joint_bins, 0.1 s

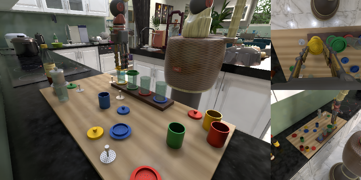R joints 21 20 37 96 1 27 -23, 515 -180 150, 0 0 -100, -3 100 0, 54. Torso joints 415. Camera 952 423 341, -61 -66 -43, -74 67 1

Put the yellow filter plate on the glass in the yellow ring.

128 128 128 128 128 127 128 87 128
